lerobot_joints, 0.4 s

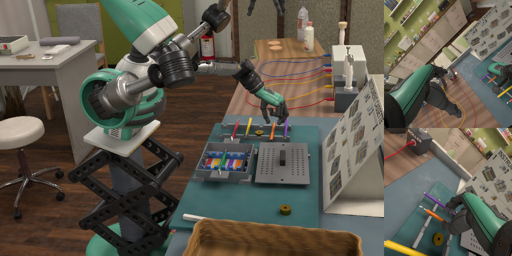R joints 132 7 -114 93 78 -61 84, 552 100 68, 0 0 -100, 99 15 0, 23, tips 15 28 124, 23 66 126, 6 66 125, -10 40 66, -22 38 60. L joints 140 56 -68 91 89 -111 35, 481 280 409, 0 0 -100, -100 0 0, 96, tips 15 12 123, 21 -106 124, 4 -106 125, -13 -107 122, -28 -104 102. Torso joints 149. Base. Camera 893 -1366 765, -37 82 -43, 92 38 -8
{"right_j1.pos": 131.8, "right_j2.pos": 6.9, "right_j3.pos": -113.5, "right_j4.pos": 93.2, "right_j5.pos": 78.0, "right_j6.pos": -61.2, "right_j7.pos": 83.7, "right_grip.pos": 24, "right_thumb_x.pos": 14.9, "right_thumb_y.pos": 27.6, "right_thumb_z.pos": 124.2, "right_index_x.pos": 23.5, "right_index_y.pos": 66.1, "right_index_z.pos": 125.6, "right_middle_x.pos": 6.4, "right_middle_y.pos": 66.1, "right_middle_z.pos": 125.2, "right_ring_x.pos": -9.9, "right_ring_y.pos": 40.3, "right_ring_z.pos": 65.7, "right_little_x.pos": -21.6, "right_little_y.pos": 38.5, "right_little_z.pos": 59.6, "left_j1.pos": 139.6, "left_j2.pos": 55.6, "left_j3.pos": -67.8, "left_j4.pos": 90.8, "left_j5.pos": 89.0, "left_j6.pos": -110.5, "left_j7.pos": 34.9, "left_grip.pos": 100, "left_thumb_x.pos": 15.1, "left_thumb_y.pos": 12.0, "left_thumb_z.pos": 123.1, "left_index_x.pos": 21.1, "left_index_y.pos": -105.7, "left_index_z.pos": 124.2, "left_middle_x.pos": 4.0, "left_middle_y.pos": -106.2, "left_middle_z.pos": 125.3, "left_ring_x.pos": -12.5, "left_ring_y.pos": -106.9, "left_ring_z.pos": 121.5, "left_little_x.pos": -28.1, "left_little_y.pos": -104.4, "left_little_z.pos": 102.2, "t1.pos": 148.7, "forward.pos": 0.0, "left.pos": 0.0, "turn_left.pos": 0.0}

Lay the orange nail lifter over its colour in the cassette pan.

{"right_j1.pos": 131.1, "right_j2.pos": 7.1, "right_j3.pos": -114.1, "right_j4.pos": 93.9, "right_j5.pos": 76.8, "right_j6.pos": -60.7, "right_j7.pos": 84.7, "right_grip.pos": 24, "right_thumb_x.pos": 14.8, "right_thumb_y.pos": 27.3, "right_thumb_z.pos": 124.2, "right_index_x.pos": 23.5, "right_index_y.pos": 65.9, "right_index_z.pos": 125.4, "right_middle_x.pos": 6.4, "right_middle_y.pos": 65.9, "right_middle_z.pos": 125.2, "right_ring_x.pos": -9.9, "right_ring_y.pos": 40.2, "right_ring_z.pos": 65.7, "right_little_x.pos": -21.3, "right_little_y.pos": 38.4, "right_little_z.pos": 59.0, "left_j1.pos": 139.6, "left_j2.pos": 55.6, "left_j3.pos": -67.8, "left_j4.pos": 90.8, "left_j5.pos": 89.0, "left_j6.pos": -110.5, "left_j7.pos": 34.9, "left_grip.pos": 100, "left_thumb_x.pos": 15.1, "left_thumb_y.pos": 12.0, "left_thumb_z.pos": 123.1, "left_index_x.pos": 21.1, "left_index_y.pos": -105.7, "left_index_z.pos": 124.2, "left_middle_x.pos": 4.0, "left_middle_y.pos": -106.2, "left_middle_z.pos": 125.3, "left_ring_x.pos": -12.5, "left_ring_y.pos": -106.9, "left_ring_z.pos": 121.5, "left_little_x.pos": -28.1, "left_little_y.pos": -104.4, "left_little_z.pos": 102.2, "t1.pos": 148.6, "forward.pos": 0.1, "left.pos": 0.1, "turn_left.pos": 0.0}
